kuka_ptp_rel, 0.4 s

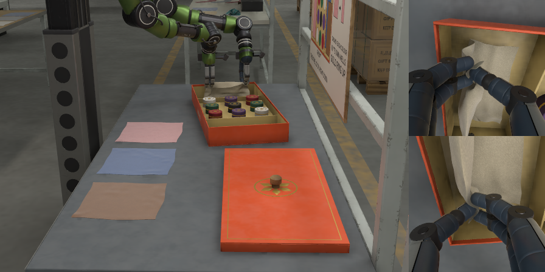R joints -46 19 58 39 -60 107, 403 196 884, 0 0 -100, 24 -97 0, 0, tips 0 -9 145, 12 1 147, -12 1 146. L joints 10 15 64 41 -79 86, 557 234 884, 0 0 -100, 23 -97 0, 0, tips 0 0 143, 12 -12 145, -12 -11 145. Torso joints 820. Base. Camera 672 -2089 1480, -12 93 -34, 99 12 -2

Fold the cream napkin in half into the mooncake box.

R: PTP_REL {A1 1.63, A2 -0.94, A3 -0.45, A4 0.83, A5 0.07, A6 -2.43}
L: PTP_REL {A1 -1.93, A2 0.85, A3 -3.11, A4 0.42, A5 2.94, A6 -0.05}
